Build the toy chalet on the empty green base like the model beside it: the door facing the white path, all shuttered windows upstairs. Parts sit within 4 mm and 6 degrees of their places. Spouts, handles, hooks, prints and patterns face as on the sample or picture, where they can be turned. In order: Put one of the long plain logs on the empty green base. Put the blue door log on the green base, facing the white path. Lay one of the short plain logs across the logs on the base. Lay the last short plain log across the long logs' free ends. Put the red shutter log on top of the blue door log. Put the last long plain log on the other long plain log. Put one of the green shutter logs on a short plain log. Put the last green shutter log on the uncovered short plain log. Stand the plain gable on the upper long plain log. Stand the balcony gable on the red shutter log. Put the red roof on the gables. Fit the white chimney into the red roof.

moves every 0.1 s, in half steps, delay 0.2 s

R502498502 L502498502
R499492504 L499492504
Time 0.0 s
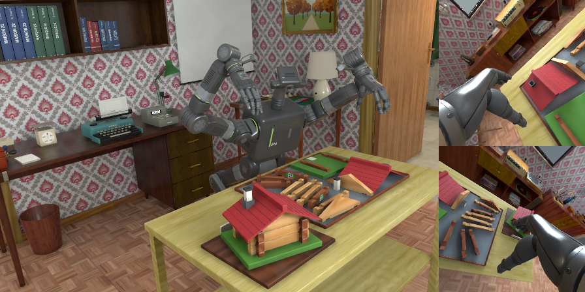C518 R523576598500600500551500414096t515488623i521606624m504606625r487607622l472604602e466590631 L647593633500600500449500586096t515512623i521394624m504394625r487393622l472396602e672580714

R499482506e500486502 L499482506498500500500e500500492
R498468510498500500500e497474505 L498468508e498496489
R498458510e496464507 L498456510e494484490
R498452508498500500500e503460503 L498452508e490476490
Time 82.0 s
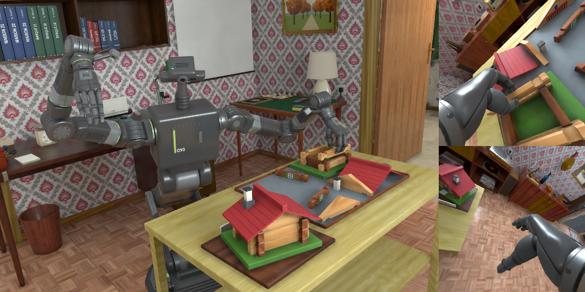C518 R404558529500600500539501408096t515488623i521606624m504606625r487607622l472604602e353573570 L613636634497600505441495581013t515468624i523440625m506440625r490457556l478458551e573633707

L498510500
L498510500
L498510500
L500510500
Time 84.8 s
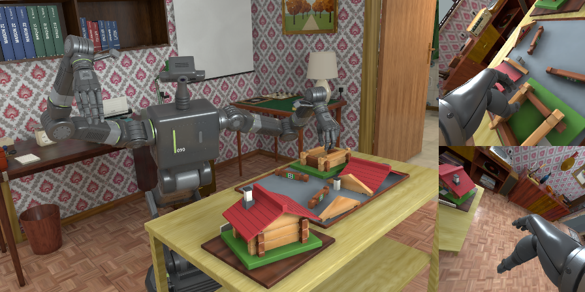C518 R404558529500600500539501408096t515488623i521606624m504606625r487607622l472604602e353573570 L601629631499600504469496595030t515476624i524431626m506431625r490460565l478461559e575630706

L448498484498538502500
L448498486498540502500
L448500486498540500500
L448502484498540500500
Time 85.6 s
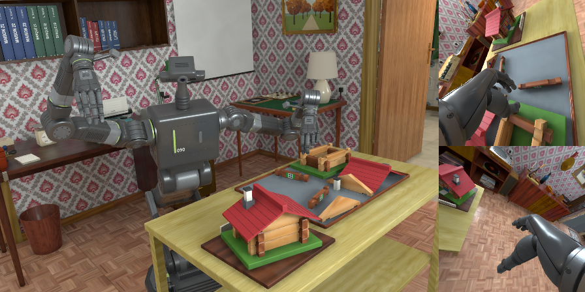C518 R404558529500600500539501408096t515488623i521606624m504606625r487607622l472604602e353573570 L578630624501600502529498596030t515476624i524431626m506431625r490460566l478461560e576629704

L452534485498538502500e502496502
L458544488498534502500
L465550490500528502500
L477544495500516502500
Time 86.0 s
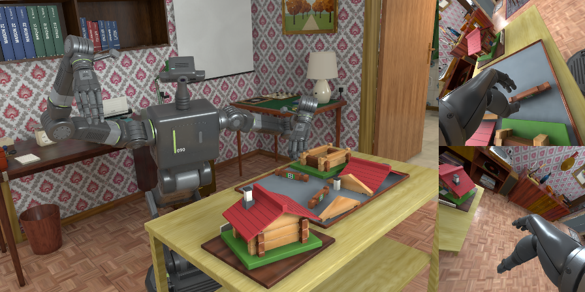C518 R404559529500600500539501408096t515488623i521606624m504606625r487607622l472604602e353573570 L568636620500600500554499584030t515476624i524431626m506431625r490460566l478461560e577628703

L488534497500508500500
L496518499
hold
hold
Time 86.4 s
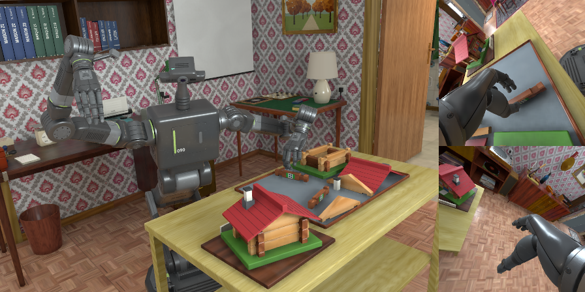C518 R404558529500600500539501408096t515488623i521606624m504606625r487607622l472604602e353573570 L564644619500600500563500578030t515476624i524431626m506431625r490460566l478461560e576630704

hold
L500510502
L499524504
L499534504
L500534502
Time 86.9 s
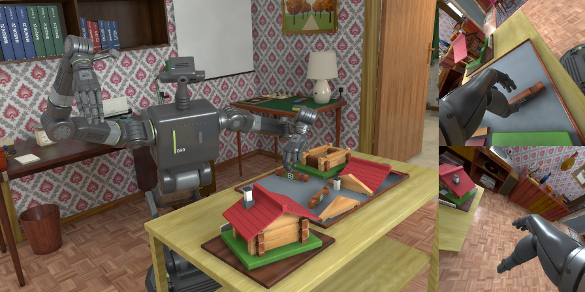C518 R404558529500600500539501408096t515488623i521606624m504606625r487607622l472604602e353573570 L564646619500600500563500578030t515476624i524431626m506431625r490460566l478461560e575631704

L500524500
L500514500
hold
L498502502
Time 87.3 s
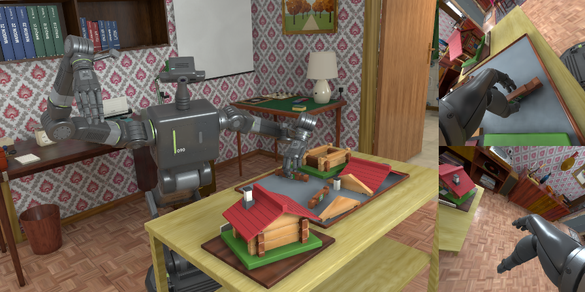C518 R404558529500600500539501408096t515488623i521606624m504606625r487607622l472604602e353573570 L564652619500600500563500578030t515476624i524431626m506431625r490460566l478461560e573635705

hold
hold
Lt500498500i500504499m500503500
Lt500496500i500506499m500505500
L500498500i500505500
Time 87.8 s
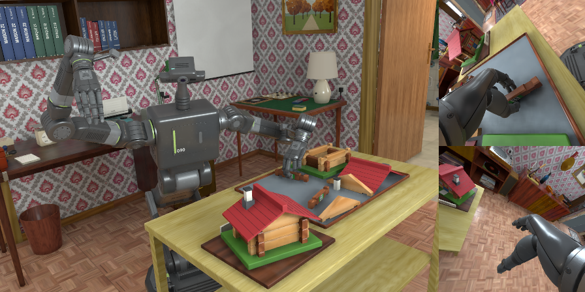C518 R404558529500600500539501408096t515488623i521606624m504606625r487607622l472604602e353573570 L564653619500600500563500578030t515476624i524431626m506431625r490460566l478461560e572636705

Lt500497500i500504500m500505500
Lt500497500i500504500m500505500
Lt500497500i500505500m500505500
Lt500496500i500504500m500505500
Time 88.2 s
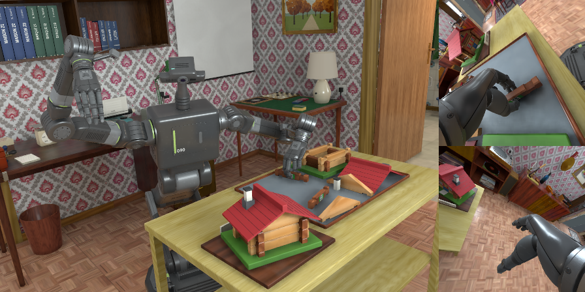C518 R404558529500600500539501408096t515488623i521606624m504606625r487607622l472604602e353573570 L564653619500600500563500578021t515472624i524437625m506436625r490460566l478461560e572636705

Lt500501500i500505500m500505500
Lt501497499i500501499m500501499l500500499
Lt501490498i499502499m500502498r500499498l501499498
Lt502484495i499504498m500504497r500500497l501500497
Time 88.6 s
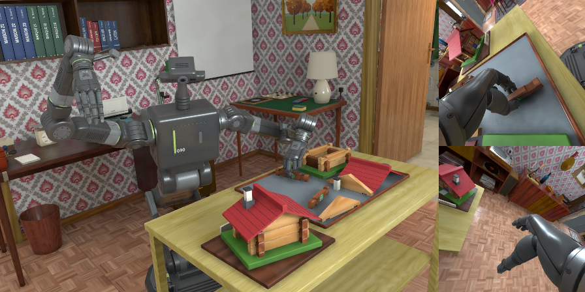C518 R404558529500600500539501408096t515488623i521606624m504606625r487607622l472604602e353573570 L564653619500600500563500578015t515471624i524441626m506441626r490460566l478461560e573636705

Lt501486496i499506498m500506497r500500497l501499497
L500496502t501487496i499508498m500507497r500500497
L500486502r500500497l501500498
L500472500r500500497l500500498
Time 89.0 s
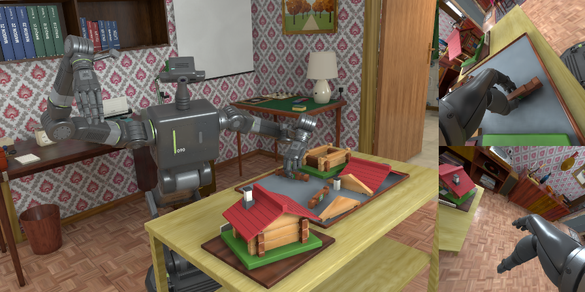C518 R404558529500600500539501408096t515488623i521606624m504606625r487607622l472604602e353573570 L564653619500600500563500578013t515469624i524440625m506440625r490460563l479461557e573636705

L502450500l500500498
L505434503498502500500r500499497l500500498
L516418510498504500500
L529410519500508500500r500499498l500499498
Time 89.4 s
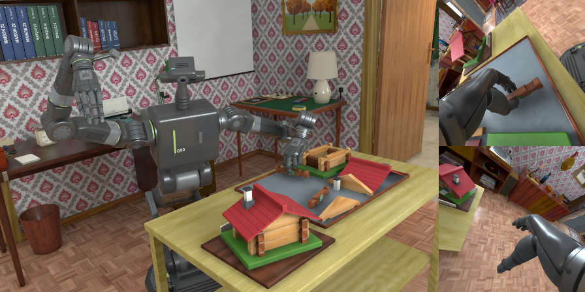C518 R404558529500600500539501408096t515488623i521606624m504606625r487607622l472604602e353573570 L564648619500600500563500578013t515469624i524441626m506441625r490460560l479460554e574633704

L547416529502514500500
L563432539500518500500
L578462546500522500500r499499499l500499499
L585486550500524500500
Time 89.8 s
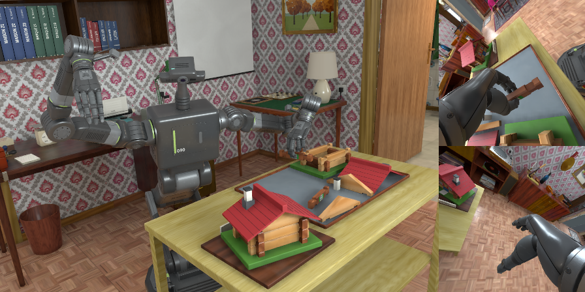C518 R404558529500600500539501408096t515488623i521606624m504606625r487607622l472604602e353573570 L569633622500600500566500575013t515469624i524441626m506441625r490459557l479460552e579624702

L578500544502522500500
L563506537502518500500r500499499e503480503
L538514523e501486504
L514520511500504498500e496500507
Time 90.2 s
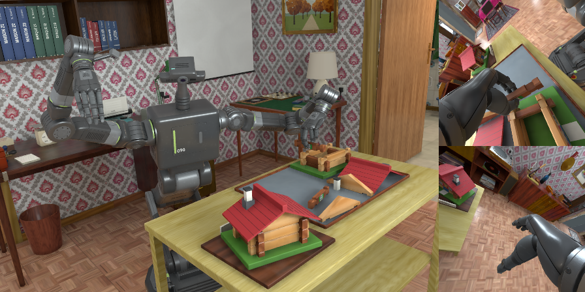C518 R404558529500600500539501408096t515488623i521606624m504606625r487607622l472604602e353573570 L587626632499600499578501563013t515469624i524441626m506441625r490458556l478458551e580621701

L502514502
hold
hold
hold
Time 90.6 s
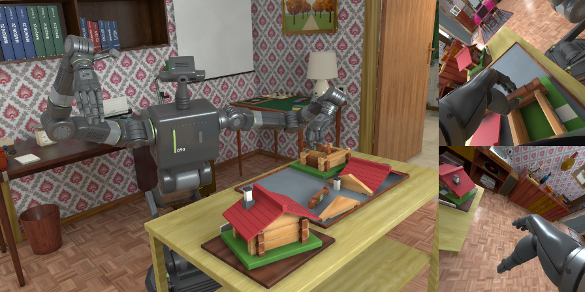C518 R404558529500600500539500408096t515488623i521606624m504606625r487607622l472604602e353573570 L592629635500600499581501559013t515469624i524441626m506441625r490457556l478458551e580620702

L498500500502500500500
L498504500503502505500
L496506499503502507500
L496508499
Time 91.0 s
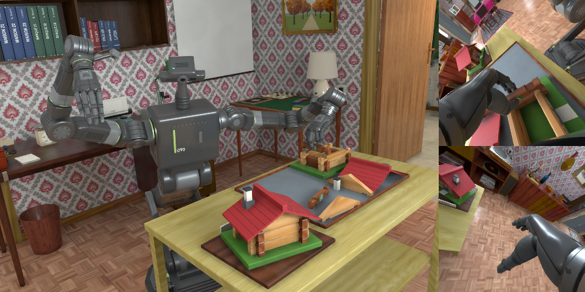C518 R404558529500600500539501408096t515488623i521606624m504606625r487607622l472604602e353573570 L592630635499600501581500559013t515469624i524441626m506441625r490457556l478458551e580619702

L498510500500500502500
L498510500
L498510500
L498510500
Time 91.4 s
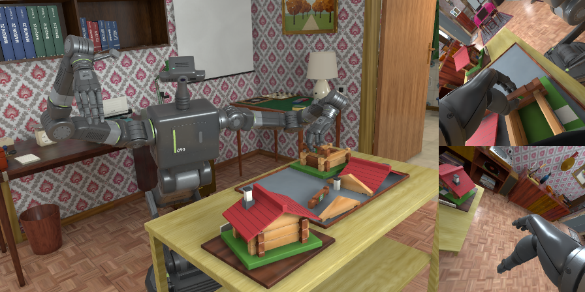C518 R404558529500600500539501408096t515488623i521606624m504606625r487607622l472604602e353573570 L591632635496600501581502558013t515469624i524441626m506441625r490457556l478458551e580619702

L498510502e499498506
L500508502
L498508502
L498508500
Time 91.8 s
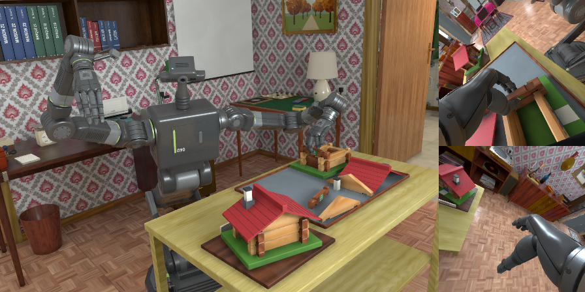C518 R404559529500600501539501408096t515488623i521606624m504606625r487607622l472604602e353573570 L591635635496600501581503558013t515469624i524441626m506441625r490457556l478458551e579621703

L498510500
L500508500e499496504
hold
hold
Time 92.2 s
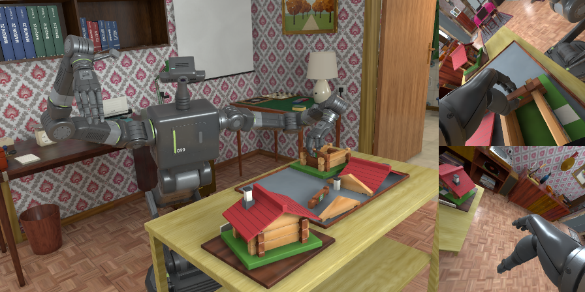C518 R404558529500600500539501408096t515488623i521606624m504606625r487607622l472604602e353573570 L591637635496600501581503558013t515469624i524441626m506441625r490457556l478458551e579621703

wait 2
Lt500493499i499504499m500504499
L500498502t500499500i500501500m500501500
Lt500501500i500499500m500499500
Lt500501500i500498500m500498500
Lt500502500i500498500m500498500
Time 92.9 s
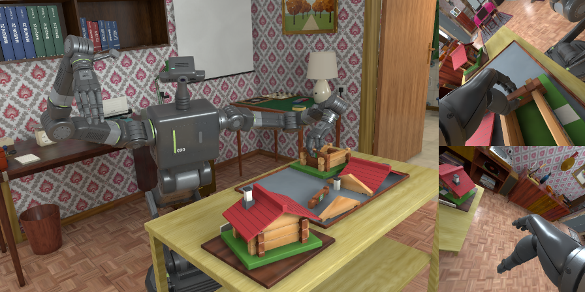C518 R404559529500600500539501408096t515488623i521606624m504606625r487607622l472604602e353573570 L591637635496600501581503558014t515470624i524441626m507440625r490457556l478458551e579620704

Lt500502500i500497500m500497500
Lt500507500i500491500m500492500r500502502l500501501
L498496500t500505500r500502506l500501503
L498484500t500502500r500500505l501503504
L498470500500498500500r500500503l501501505
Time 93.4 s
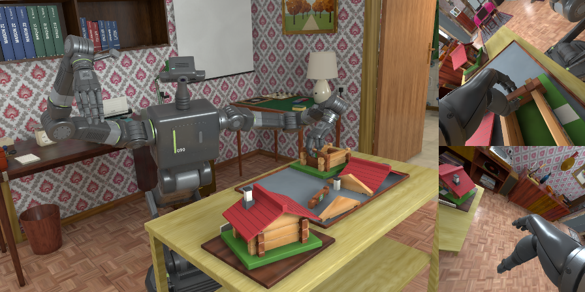C518 R404558529500600500539501408096t515488623i521606624m504606625r487607622l472604602e353573570 L592637635496600501581503558023t515474624i524435626m507435625r490458556l478459551e579621704

L497456493500492500500r500500502
L496450483500486500500r500500502l500500503
L493456468500476500500r500500502
L489472457500466500500r500500502l500500502
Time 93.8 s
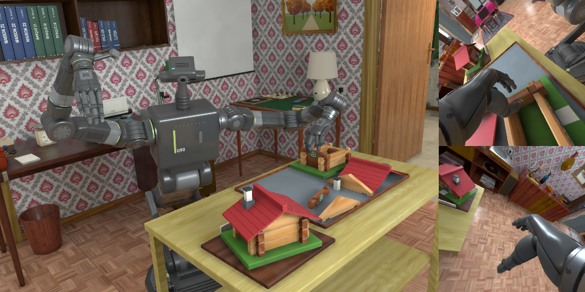C518 R404558529500600500539501408096t515488623i521606624m504606625r487607622l472604602e353573570 L591632634496600501580503560031t515476624i524430626m507431625r490459562l479461557e579618703

L491484451500460498500r500500502
L491488449498460498500r500500502
L491490449498460500500
L489494450498460500500r500501501
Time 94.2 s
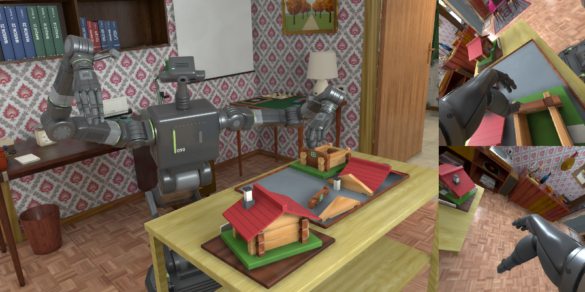C518 R404558529500600500539501408096t515488623i521606624m504606625r487607622l472604602e353573570 L590626626496600501565502576031t515476624i524430626m507431625r490459564l478461559e581614702

L489496450500460500500
L491496451500462498500
L491496451500462498500
L489498448498460498500
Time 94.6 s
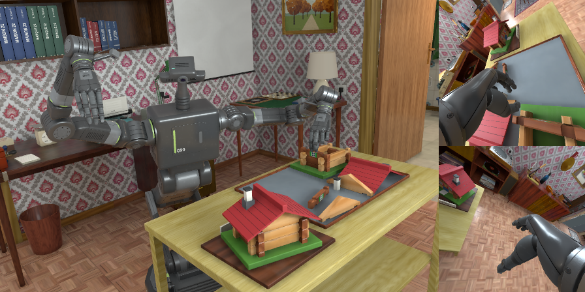C518 R404558529500600500539501408096t515488623i521606624m504606625r487607622l472604602e353573570 L588625615497600500541502591031t515476624i524430626m507431625r490460566l478461559e581611701

L491498451498460500500
L491498451498460500500
L491498451500460500500
L489498450500462500500
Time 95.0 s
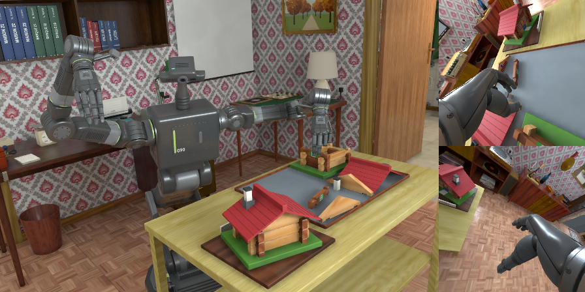C518 R404558529500600500539501408096t515488623i521606624m504606625r487607622l472604602e353573570 L586625604498600499514501599031t515476624i524430626m507431625r490460566l478461559e583604700

L489500450500460498500
L491502451498460498500e502440466
L491504451498460500500e499438457
L491506449500460500500e497434448
